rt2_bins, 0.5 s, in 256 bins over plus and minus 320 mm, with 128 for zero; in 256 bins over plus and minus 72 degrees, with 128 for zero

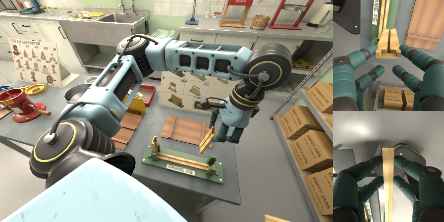R 381 -262 204, 0 0 -100, -86 -51 1, 12, tips 19 -14 131, 19 14 131, -19 14 131, -19 -14 131. L 380 96 242, -5 7 -100, 77 63 1, 29, tips 19 23 131, 19 -23 131, -19 -14 129, -19 15 129. Base. Head 45 47. Camera 110 55 577, 48 48 -73, 71 -71 0

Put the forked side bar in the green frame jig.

0 128 128 128 128 128 128 255 128 128 128 128 128 128 128 128 128 128 128 128 128 117 123 128 129 119 222 128 128 128 128 128 128 128 128 128 128 128 128 128 128 128 128 128
